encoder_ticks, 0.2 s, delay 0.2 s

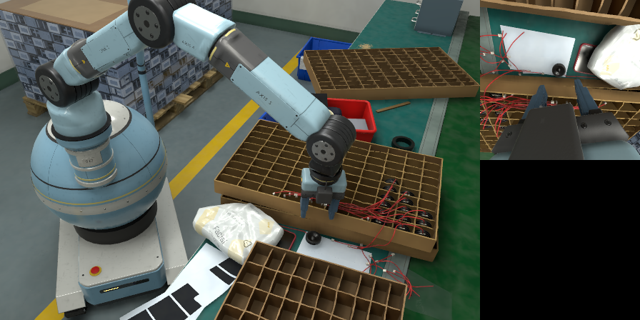R joints -41 52 2 68 1 62 63, 766 551 115, -5 2 -100, -37 -93 0, 56. Camera 1343 180 823, -74 23 -64, 29 96 0
1587,2641,2071,2818,2061,2749,2761,56

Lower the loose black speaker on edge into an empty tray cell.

1584,2676,2070,2829,2062,2702,2761,56
